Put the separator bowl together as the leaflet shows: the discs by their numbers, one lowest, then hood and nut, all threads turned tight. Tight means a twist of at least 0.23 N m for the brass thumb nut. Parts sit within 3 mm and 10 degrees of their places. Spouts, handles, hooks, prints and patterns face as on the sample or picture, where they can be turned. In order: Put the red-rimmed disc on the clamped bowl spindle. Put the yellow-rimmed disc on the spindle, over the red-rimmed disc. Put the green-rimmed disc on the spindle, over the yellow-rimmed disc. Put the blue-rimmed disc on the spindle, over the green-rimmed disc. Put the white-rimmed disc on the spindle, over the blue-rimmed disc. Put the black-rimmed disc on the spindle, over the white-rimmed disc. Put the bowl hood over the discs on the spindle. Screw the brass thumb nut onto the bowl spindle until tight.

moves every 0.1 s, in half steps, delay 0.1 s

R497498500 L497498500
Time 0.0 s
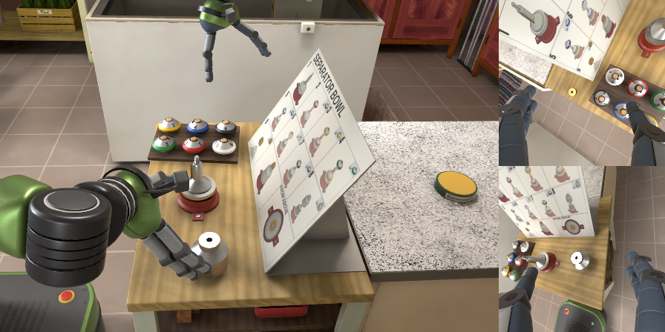C537 R480614362547576545531534411126t500425646i512574647m488574647e380565354 L495608489539591483413529460126t500575645i512426647m488426647e404550488

B503504498
B511514491
B521527483
B529538476
B532543474
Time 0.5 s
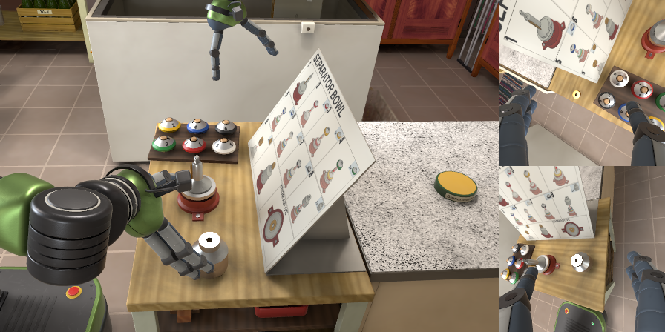C537 R483613363549575544528534410126t500425646i512574647m488574647e383565358 L502607490538591482412530463126t500575645i512426647m488426647e410550491

B531541476
B525532481
B515519488
hold
hold
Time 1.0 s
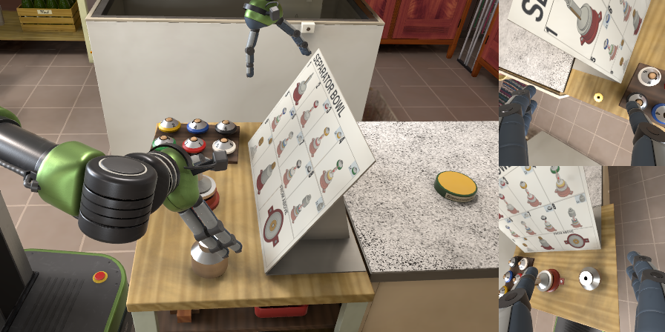C537 R493614373551576540522533408126t500425646i512574647m488574647e391565373 L520609498536591479409528469126t500575645i512426647m488426647e428550504

hold
hold
hold
hold
hold
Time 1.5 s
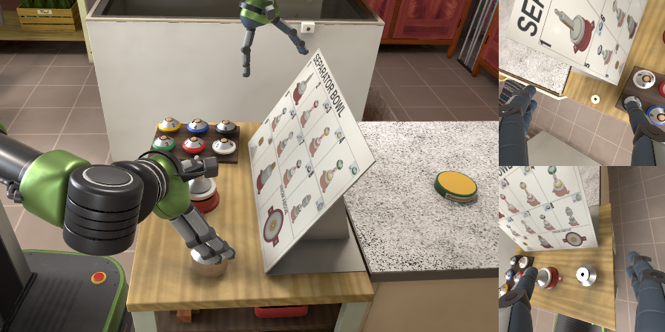C537 R491614370551576541522534409126t500425646i512574647m488574647e390565372 L518608495537591479410529469126t500575645i512426647m488426647e428550503

hold
hold
hold
hold
hold
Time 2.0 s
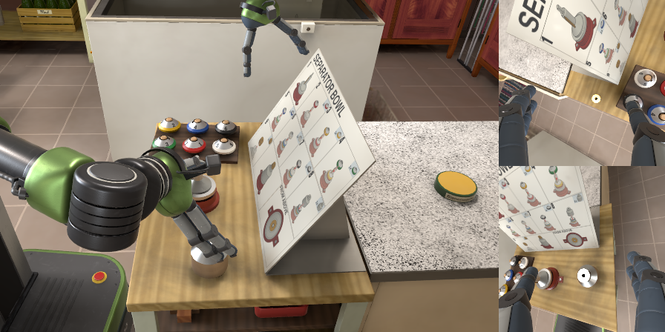C537 R491613371551576541522534409126t500425646i512574647m488574647e390565373 L518608496537591479410529469126t500575645i512426647m488426647e428550504

R480510513493506498500t500503500i500497500m500497500 L478510491500494500500t500497500i500504500m500504500
R458522525485512495500t500512500i500489500m500489500 L454522477499486499500t500488500i500512500m500512500
R432538538476520492500i500488500m500488500 L421536458497476500500t500488500i500512500m500512500
R420542543471524489500t500511499i500489499m500489499 L403542448496468501500t500489500i500511500m500511500
R416550545468526486500t500510499i500490499m500490499 L395550442495462507500t500489500i500511500m500511500
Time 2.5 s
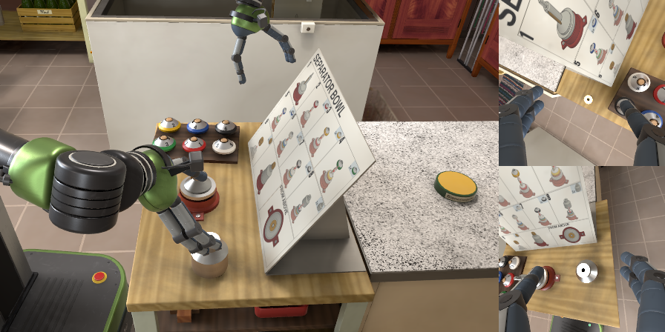C537 R484618375556577529516525404110t500436646i512563647m488563647e381568378 L511612492538591482413529461110t500564646i512437647m488437647e420555502

R422556545470526485500t500511500i500489500m500489500 L396554440495460513500t500489500i500511500m500511500
R438566538470526485500t500504501i500497501m500497501 L405554444495462521500t500489500i500511500m500511500
R456572532474524486500t500516501i500488501m500488501 L412554448496466525500t500489500i500511500m500511500
R479570519482516489500t500502500i500499500m500499500 L420552451499468531500t500489500i500511500m500511500
R497558508t500514500i500489500m500489500 L424552456501470534500t500498500i500502500m500502500
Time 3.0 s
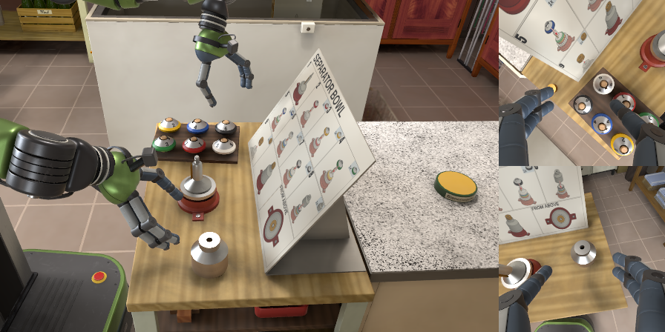C537 R471631382567575501499502400083t500450646i512550647m488550647e355569390 L490624480531595490424518437079t500549646i512453647m488453647e400565497

R504536502497504497500t500498499i500500499m500500499 L428552457503472536500t500486498i500511499m500511499
R503516500499502499500t500498499 L434554460506474536500t500496500i500504500m500504500
L439558463509476533500t500487498i500510499m500510499
L449560471509478530500t500502500i500499500m500499500
L464558479505484520500
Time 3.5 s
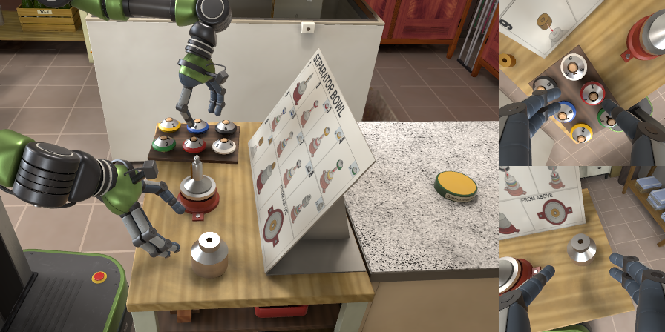C537 R471638383568573497496500400080t500451645i512548646m488548646e354569390 L475636471507600498436503423057t500537645i512463646m488463646e397566495

L478550488502492511500
L489534494
hold
hold
hold
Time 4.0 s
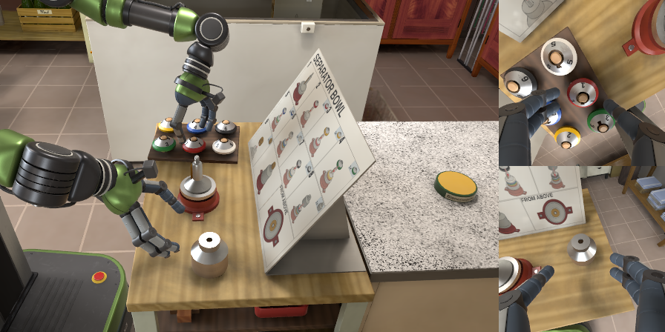C537 R471637383568573497496500400081t500450645i512549646m488549646e354569390 L471644469500600500440500420064t500541645i512460646m488460646e399565493

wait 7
L496518501
L494538500
L494548500
L496540498
L497524500
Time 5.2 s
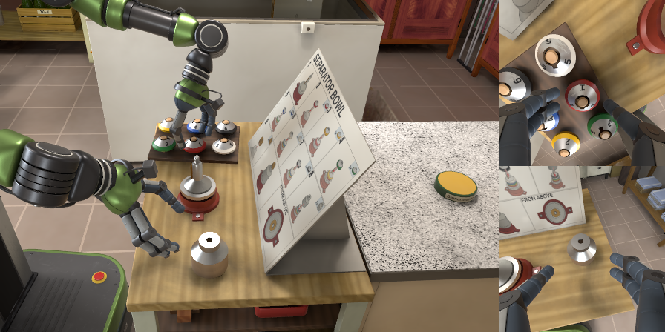C537 R471637383568573497496500400081t500450645i512549646m488549646e354569390 L471649469500600500440500420064t500541645i512460646m488460646e400565493

hold
hold
hold
Lt500496500i500504500m500504500
L499500501500498500500t500495500i500505500m500505500
hold
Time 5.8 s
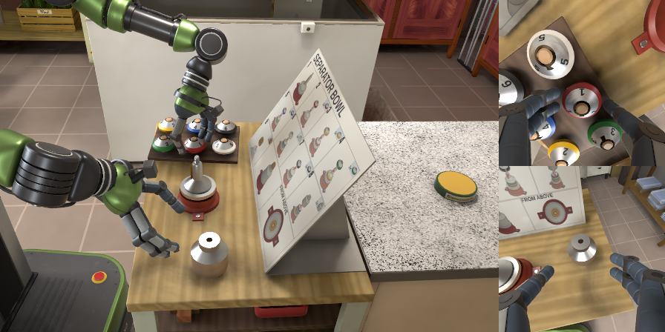C537 R471637383568573497496500400081t500450645i512549646m488549646e354569390 L470652469500600500440500420061t500539645i512461646m488461646e401565493

L500498500500500500500t500495500i500505500m500505500
Lt500500501i500505500m500505500
L499498499500500500500i500501500m500501500
L497498500t500495500i500503500m500503500
L497496500t500488497i500505499m500505499
